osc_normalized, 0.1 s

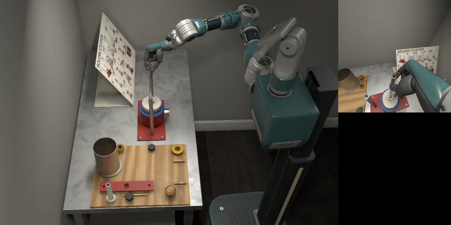R 465 -341 327, 31 40 -86, 79 -61 0, 0, tips 15 37 124, 16 58 125, 7 45 63, -10 43 56, -22 41 51. Base. Camera 518 886 1428, -7 -66 -75, -99 11 0

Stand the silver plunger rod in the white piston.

[-0.002, -0.004, -0.004, 0.000, 0.000, 0.000, 1.00, 0.000, 0.000, 0.000, 0.000, 0.000, 0.000, 0.000, 0.000, 0.000, 0.000, 0.000, 0.000, 0.000, 0.000, 0.000, 0.000, 0.000, 0.000]
